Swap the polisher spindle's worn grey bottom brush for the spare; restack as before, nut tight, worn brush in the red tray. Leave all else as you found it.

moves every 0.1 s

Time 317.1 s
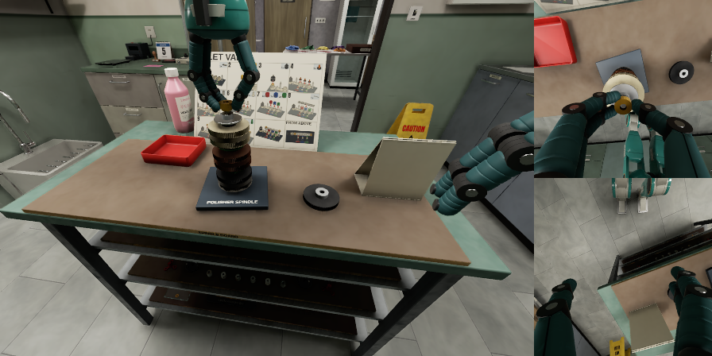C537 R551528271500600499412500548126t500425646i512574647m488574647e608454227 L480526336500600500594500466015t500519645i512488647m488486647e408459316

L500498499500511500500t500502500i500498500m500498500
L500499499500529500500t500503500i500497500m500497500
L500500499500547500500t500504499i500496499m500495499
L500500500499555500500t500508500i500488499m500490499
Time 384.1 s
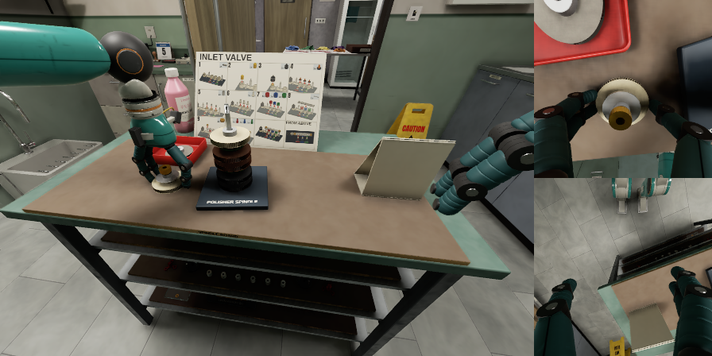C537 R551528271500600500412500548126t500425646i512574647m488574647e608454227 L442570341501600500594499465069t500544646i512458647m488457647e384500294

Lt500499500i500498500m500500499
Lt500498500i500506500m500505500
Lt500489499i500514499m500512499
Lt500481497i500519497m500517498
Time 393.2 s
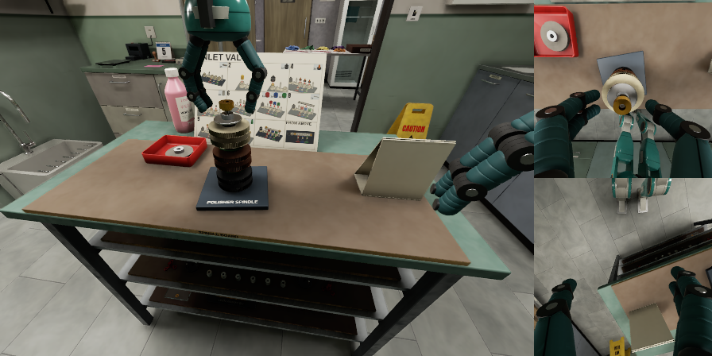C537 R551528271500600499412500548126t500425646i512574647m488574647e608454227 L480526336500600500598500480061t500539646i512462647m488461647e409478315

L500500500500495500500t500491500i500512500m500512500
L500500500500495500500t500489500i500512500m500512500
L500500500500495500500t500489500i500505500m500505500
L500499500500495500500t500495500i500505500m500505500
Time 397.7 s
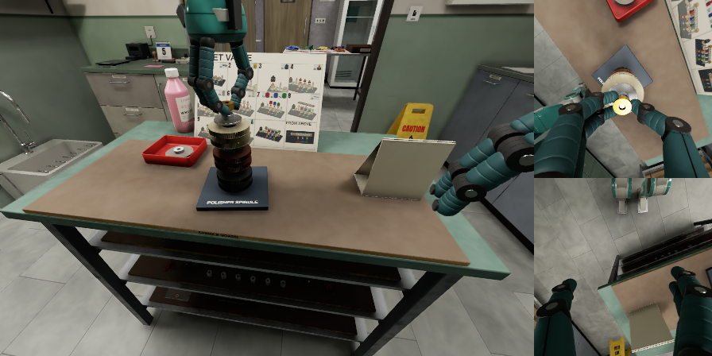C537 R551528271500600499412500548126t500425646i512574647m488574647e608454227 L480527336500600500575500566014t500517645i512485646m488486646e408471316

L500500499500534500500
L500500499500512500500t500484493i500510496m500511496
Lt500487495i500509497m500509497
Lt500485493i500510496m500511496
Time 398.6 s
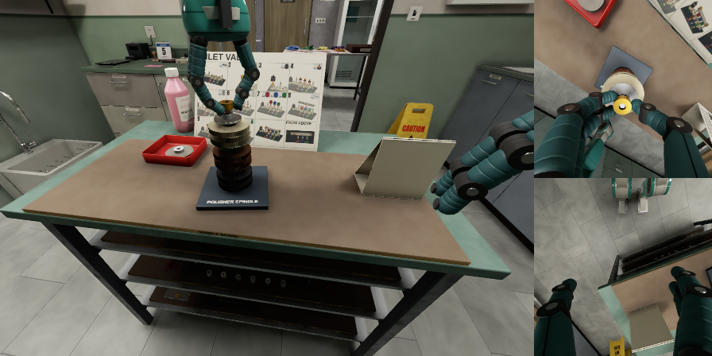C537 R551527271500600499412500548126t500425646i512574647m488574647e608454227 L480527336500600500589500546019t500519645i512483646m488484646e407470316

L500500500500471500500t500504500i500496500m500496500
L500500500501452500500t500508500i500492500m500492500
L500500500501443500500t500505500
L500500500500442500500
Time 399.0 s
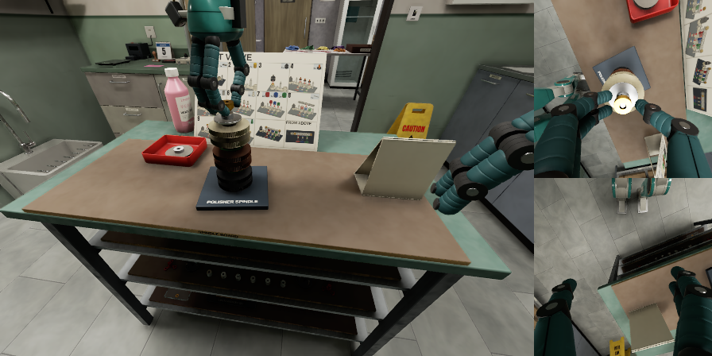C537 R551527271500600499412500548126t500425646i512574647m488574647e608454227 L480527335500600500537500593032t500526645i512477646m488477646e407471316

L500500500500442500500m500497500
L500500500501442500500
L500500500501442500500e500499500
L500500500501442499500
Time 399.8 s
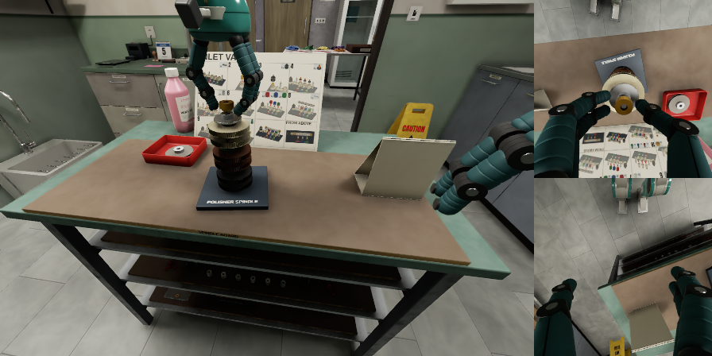C537 R551527271500600499412500548126t500425646i512574647m488574647e608454227 L480526335500600500402500519034t500526645i512475646m488475646e408473316

L500500500500442500500
L500500500501442499500
L500500500501442499500e500500500
L500500500500442500500
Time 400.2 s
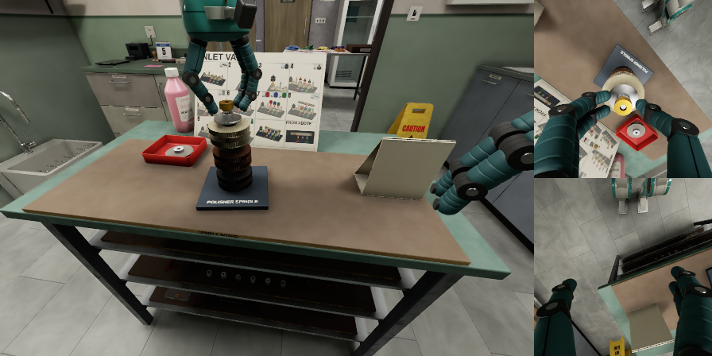C537 R551527271500600499412500548126t500425646i512574647m488574647e608454227 L480526335500600500423500437034t500526645i512475646m488475646e408474316

L500500500500442500500
L500500500501442500500
L500500500501442500500
L500501500501442499500
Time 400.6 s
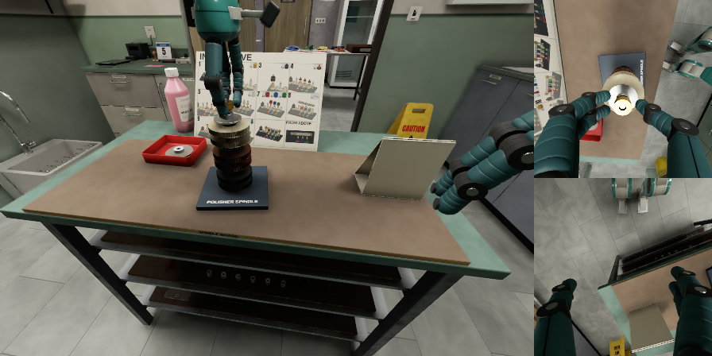C537 R551527271500600499412500548126t500425646i512574647m488574647e608454227 L480527335500600500500500400034t500526645i512475646m488475646e408475316

L500500500501442499500e499501499
L500500500500442500500
L500500500500442500500
L500501500501442500500
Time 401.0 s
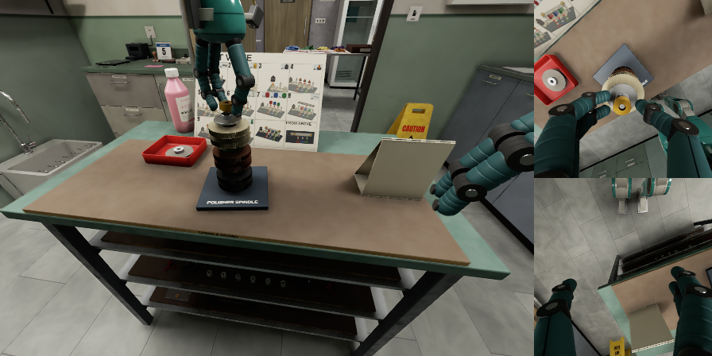C537 R551528271500600499412500548126t500425646i512574647m488574647e608454227 L480527335500600500577500436034t500526645i512475646m488475646e408477316

L500500500501442499500
L500500500501447499500
L500500500500467500500
L500500500500488500500
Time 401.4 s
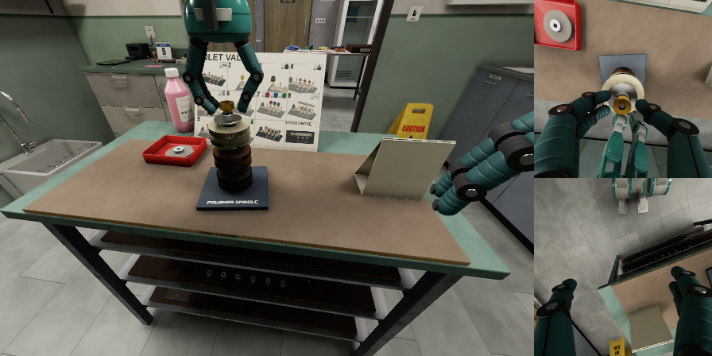C537 R551528271500600499412500548126t500425646i512574647m488574647e608454227 L480527336500600500600500493034t500526645i512475646m488475646e409479315

L500500500
hold
Lt500496500i500504500m500504500
hold
L500500500500501500500t500495500i500504500m500505500
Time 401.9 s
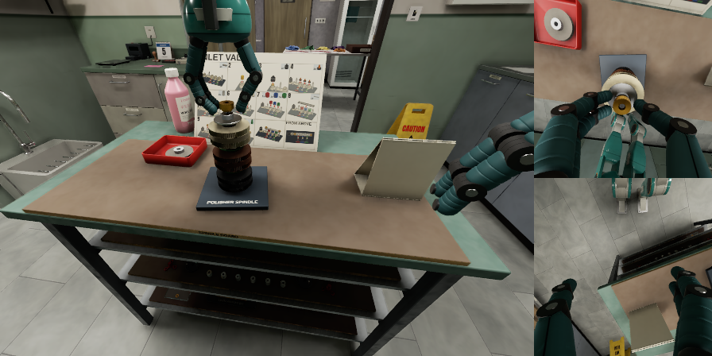C537 R551528271500600499412500548126t500425646i512574647m488574647e608454227 L480527336500600500600500494028t500523645i512478646m488478646e409479315

L500500500500502500500t500495500i500504500m500505500e500496501
L500500500500502500500t500496500i500504500m500505500
L500499500500506500500t500496500i500504500m500505500
L500500500500513500500t500495500i500504500m500505500
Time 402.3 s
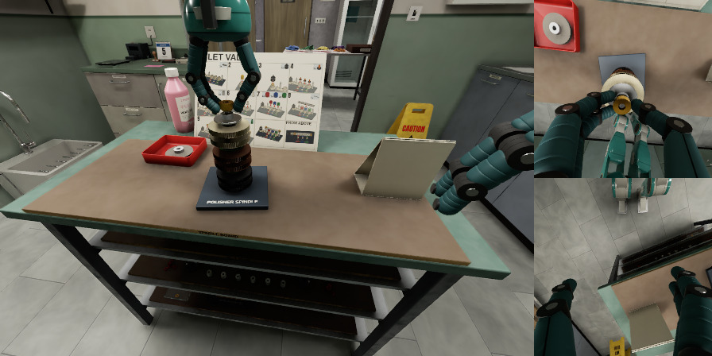C537 R551527271500600499412500548126t500425646i512574647m488574647e608454227 L480527336500600500599500486019t500519646i512482646m488483646e408478315

L500500500500531500500t500501500i500504500m500505500
L500500500499548501500t500501500i500504500m500499500
L500500500499556501500t500495498i500502499m500503499
L501500500499558500500t500486495i500507497m500507497
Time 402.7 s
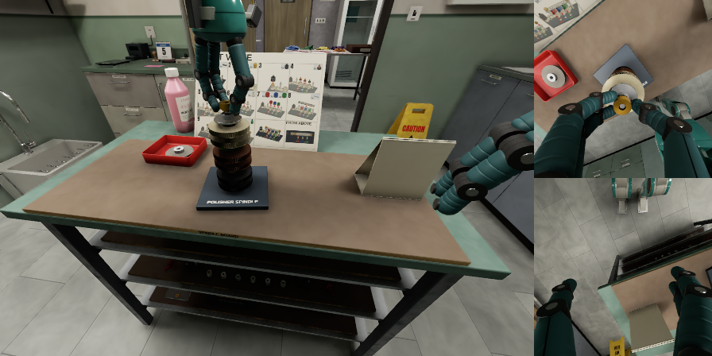C537 R551527271500600499412500548126t500425646i512574647m488574647e608454227 L480527335500600500566500424017t500518645i512484646m488484647e409477316

L500500500500558500500t500480492i500511495m500514495
L500500500500558500500t500480491i500513495m500515494
L500500501499557500500m500515494e499494501
L500500501499557500500
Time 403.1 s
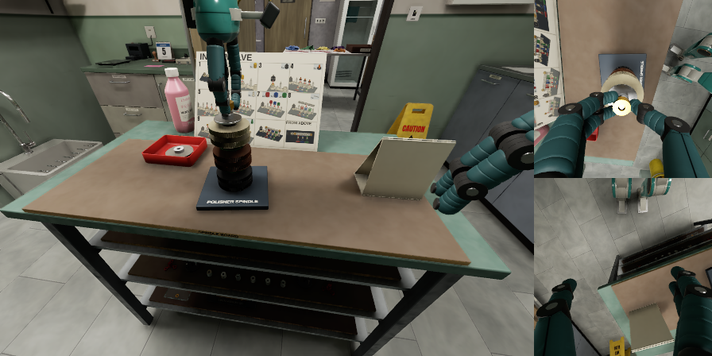C537 R551527271500600499412500548126t500425646i512574647m488574647e608454227 L480527335500600500484500401014t500516645i512486646m488485646e408475316

L500500501500558500500
L501500501500558500500
L501500501500558500500
L501500501499558500500
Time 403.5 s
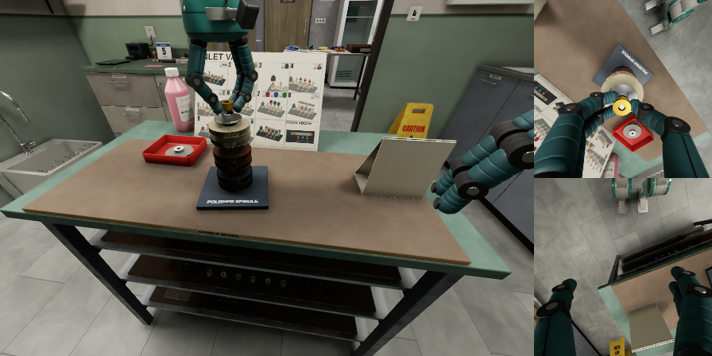C537 R551527271500600500412500548126t500425646i512574647m488574647e608454227 L480527335500600500413500450014t500516645i512486646m488485646e408474316

L502500501499558501500
L502500501500558500500e501494501
L502499501500558500500
L502499500499558500500
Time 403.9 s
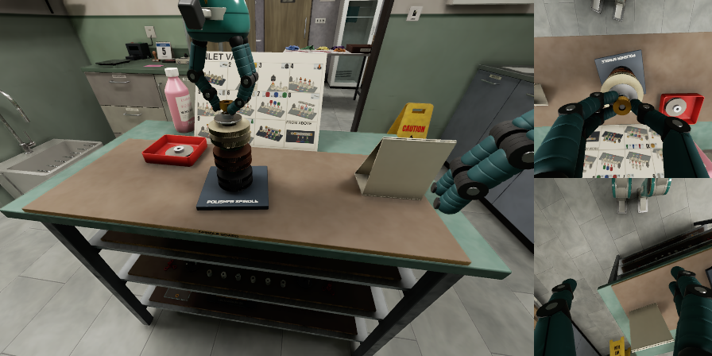C537 R551527271500600500412500548126t500425646i512574647m488574647e609454227 L480527336500600500406500534014t500517645i512486646m488485646e407472316

L502500500499558500500
L502500500500558500500
L502500499500558500500
L502500499499559500500
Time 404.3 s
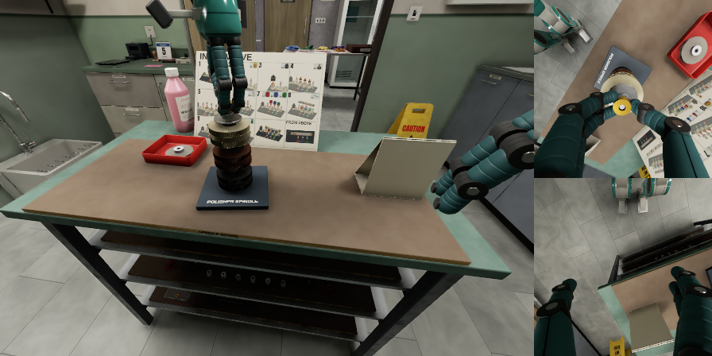C537 R551527271500600499412500548126t500425646i512574647m488574647e608454227 L480527336500600500467500594014t500517645i512486646m488485646e407472316

L502500499499558501500
L502500499500558501500e501495501
L502500499499558500500
L501500498499558500500
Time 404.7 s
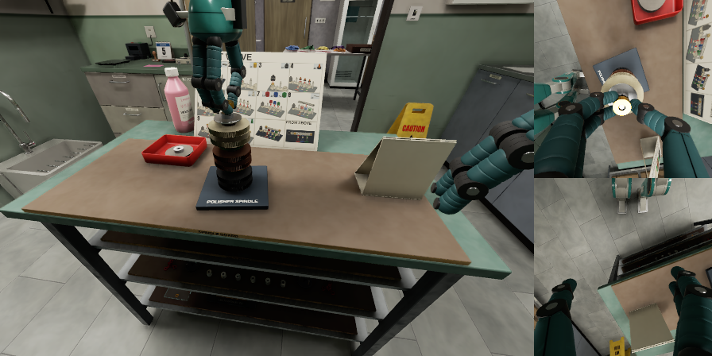C537 R551527271500600499412500548126t500425646i512574647m488574647e608454227 L480527336500600500551500586014t500517645i512486646m488485646e408470316

L501500498499559500500
L501500498499555500500
L501499499500533500500
L500499499500512500500
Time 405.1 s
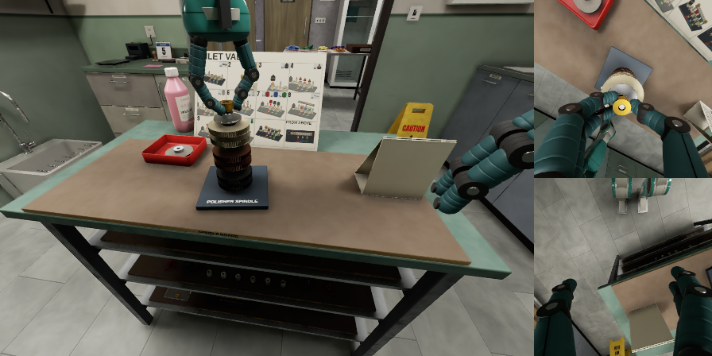C537 R551527271500600499412500548126t500425646i512574647m488574647e608454227 L480527336500600500592500539014t500517645i512485646m488485646e407470316

hold
Lt500483493i500510496m500513495
Lt500486494i500508497m500510496
L500500499500499500500t500495498i500503499m500504499
L500500499500498500500t500501500i500499500m500499500
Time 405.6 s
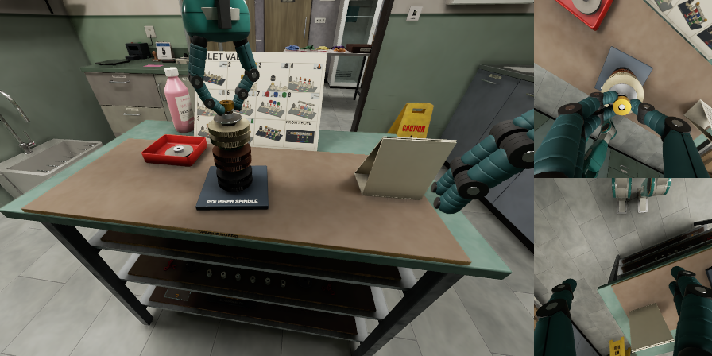C537 R551527271500600500412500548126t500425646i512574647m488574647e608454227 L480527336500600500592500540016t500517645i512485646m488485646e407470316

L500500499500495500500t500502500i500498500m500498500
L500500499500489500500t500503500i500497500m500497500
L500500499500471500500t500504500i500496500m500496500
L500500500500452500500t500507500i500492500m500492500
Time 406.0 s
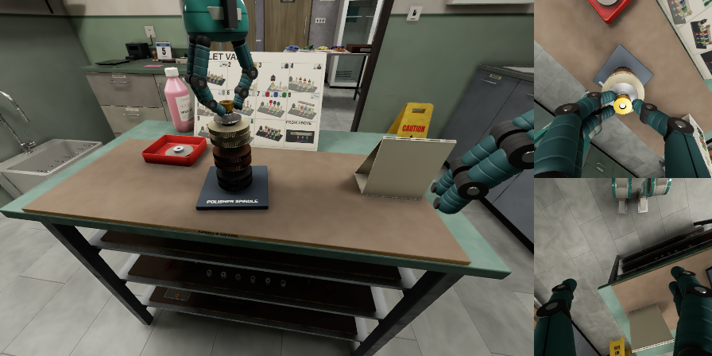C537 R551527271500600499412500548126t500425646i512574647m488574647e608454227 L480527335500600500574500567023t500521645i512481646m488481646e407470316

L500500500501444500500e500499500
L500500500501442500500
L500500500501442500500
L500501500500441499500
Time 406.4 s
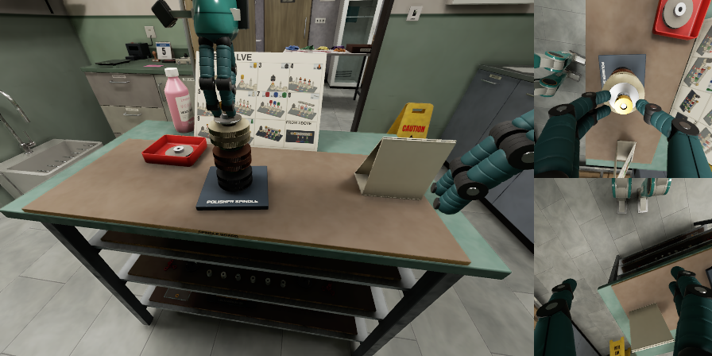C537 R551527271500600499412500548126t500425646i512574647m488574647e608454227 L480527335500600500496500600034t500526645i512475646m488475646e408471316

L500500501500441499500
L500499501500441500500
L500500500501442500500
L500500499501442500500e500499500
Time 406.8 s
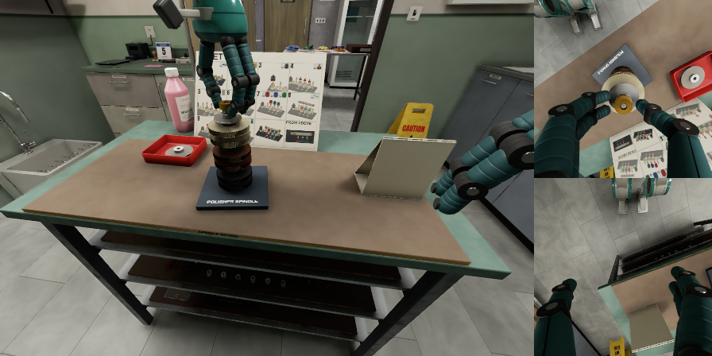C537 R551527271500600499412500548126t500425646i512574647m488574647e608454227 L480527335500600500420500560034t500526645i512475646m488475646e408473316

L500500500500442500500
L500500500500442499500
L500501500501442499500
L500500500501442500500
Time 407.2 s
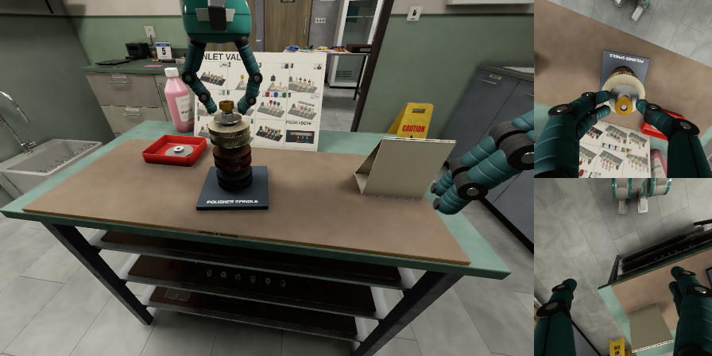C537 R551527271500600499412500548126t500425646i512574647m488574647e608454227 L480527335500600500403500476034t500526645i512475646m488475646e408473316

L500499500500442500500
L500500500500442499500
L500500500501441499500e500500500
L500500500501442500500
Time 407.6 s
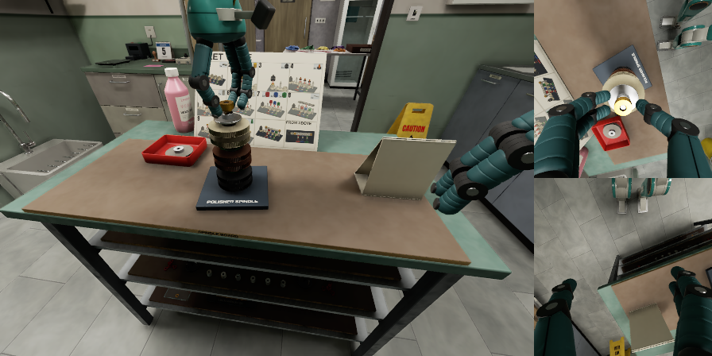C537 R551527271500600499412500548126t500425646i512574647m488574647e608454227 L480527335500600500457500410034t500526645i512475646m488475646e408474316

L500500500500442500500
L500500500500442500500
L500500500501441500500
L500500500501441499500
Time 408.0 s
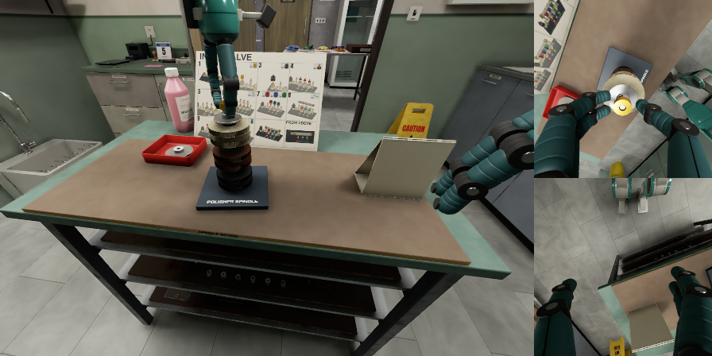C537 R551527271500600499412500548126t500425646i512574647m488574647e608454227 L480527335500600500543500410034t500526645i512475646m488475646e408476316

L500500500501442499500
L500500500500442500500e501501500
L500500500500441500500
L500500500501446500500
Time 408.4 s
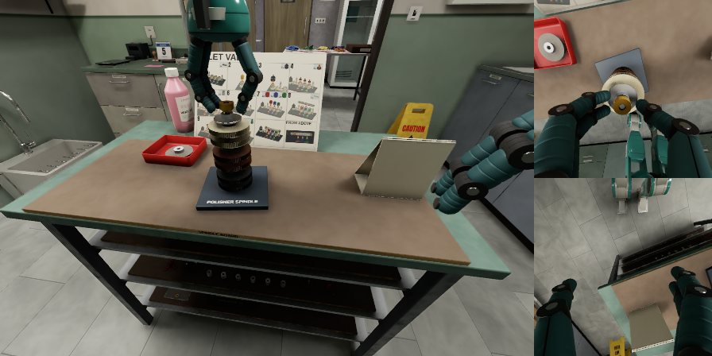C537 R551527271500600500412500548126t500425646i512574647m488574647e608454227 L480527336500600500597500475034t500526645i512475646m488475646e408477316

L500501499501467500500
L501500500500489500500
hold
L500500500500500500500
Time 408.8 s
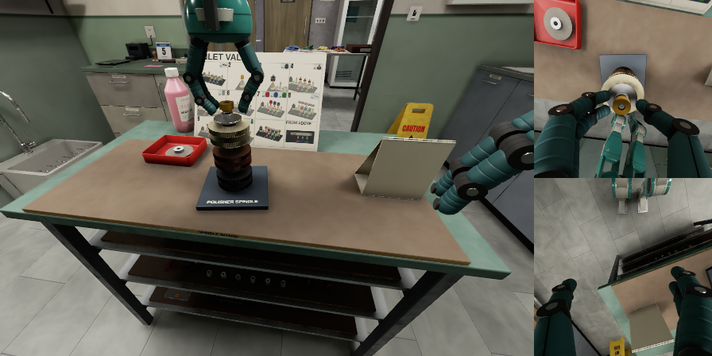C537 R551527271500600499412500548126t500425646i512574647m488574647e608454227 L480527335500600500600500494034t500526645i512475646m488475646e409478316

hold
Lt500496500i500503500m500504500
Lt500495500i500504500
L500500500500501500500m500504500
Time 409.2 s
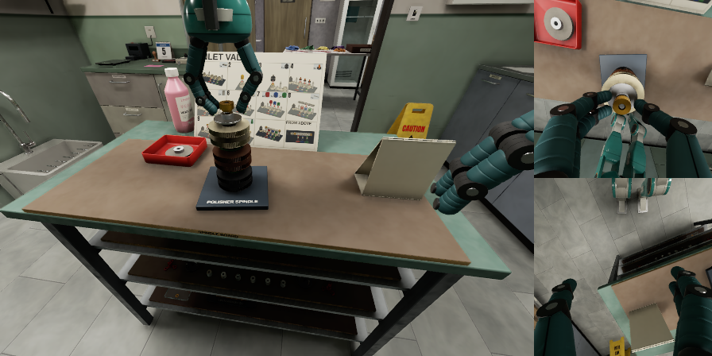C537 R551527271500600499412500548126t500425646i512574647m488574647e608454227 L480527335500600500600500494028t500523645i512478646m488478646e409478316

Lt500495500i500504500m500504500
L500499500500502500500t500495500i500504500m500504500
L500499500500506500500t500495500m500504500
L500500500500513500500t500495500i500504500m500504500
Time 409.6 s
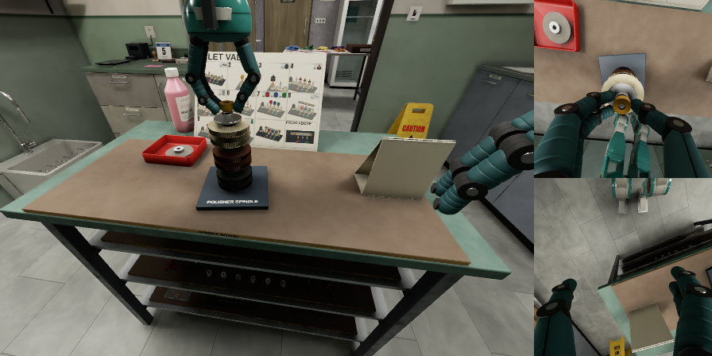C537 R551527271500600499412500548126t500425646i512574647m488574647e608454227 L480527335500600500599500487020t500518646i512482646m488482646e409478316

L500501500500531500500t500501500i500504500m500504500
L500500500499549500500t500501500m500504501
L500500500499556500500t500495498i500501499m500502499
L500500501500558500500t500486495i500506497m500506497
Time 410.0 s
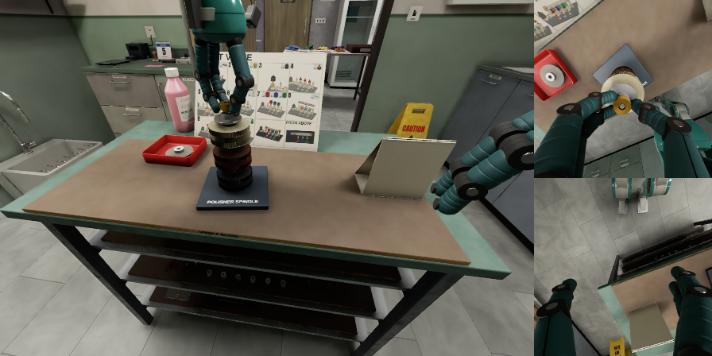C537 R551527271500600500412500548126t500425646i512574647m488574647e608454227 L480527335500600500566500425017t500518646i512483646m488485647e408477316

L500500501500559500500t500480492i500512496m500512495
L501500501500558500500t500480491i500513495m500513494e500493501
L501500501500558500500m500513495
L501499502500557500500i500513495m500513495
